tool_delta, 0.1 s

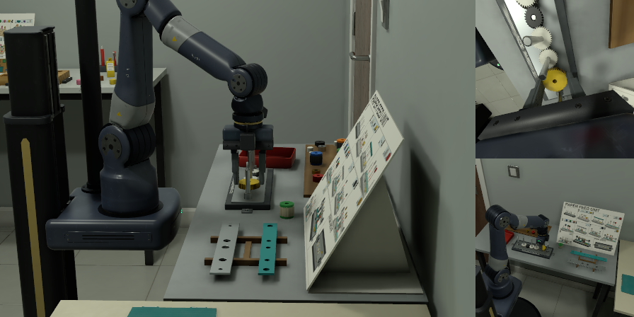R 15 519 1711, 0 100 0, 100 0 -7, 46. Base. Camera 570, -1 27 96, 100 2 0

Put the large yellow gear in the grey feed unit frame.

R500500503500500500490 B500500500
